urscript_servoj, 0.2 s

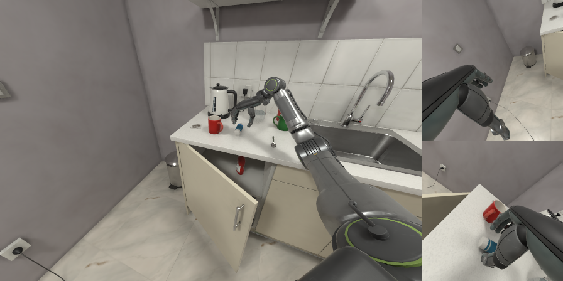R joints 50 55 78 72 -93 -29, 729 -493 1006, 12 -3 -99, 76 65 7, 64, tips 18 15 148, 25 97 150, 5 98 149, -15 98 145, -33 101 130. L joints 24 136 124 120 -55 37, 439 404 1202, 0 0 -100, -100 0 0, 114, tips 18 13 147, 25 -124 148, 5 -124 149, -15 -125 145, -33 -123 122. Torso joints 594. Camera 136 -37 1345, 77 -35 -53, -41 -91 0
servoj([0.8785, 0.9654, 1.3659, 1.2615, -1.6238, -0.5109]) # right
rq_move(111) # right
set_thumb([0.018, 0.015, 0.148]) # right
set_index([0.025, 0.097, 0.150]) # right
set_middle([0.005, 0.098, 0.149]) # right
set_ring([-0.015, 0.098, 0.145]) # right
set_little([-0.033, 0.101, 0.130]) # right
servoj([0.4109, 2.3673, 2.1610, 2.0860, -0.9635, 0.6452]) # left
rq_move(0) # left
set_thumb([0.018, 0.013, 0.147]) # left
set_index([0.025, -0.124, 0.148]) # left
set_middle([0.005, -0.124, 0.149]) # left
set_ring([-0.015, -0.125, 0.145]) # left
set_little([-0.033, -0.123, 0.122]) # left
set_torso([0.594])

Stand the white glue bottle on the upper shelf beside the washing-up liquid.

servoj([1.0312, 0.9068, 1.0866, 1.1270, -1.6508, -0.7546]) # right
rq_move(108) # right
set_thumb([0.018, 0.014, 0.148]) # right
set_ring([-0.015, 0.099, 0.145]) # right
servoj([0.4125, 2.3656, 2.1607, 2.0870, -0.9659, 0.6450]) # left
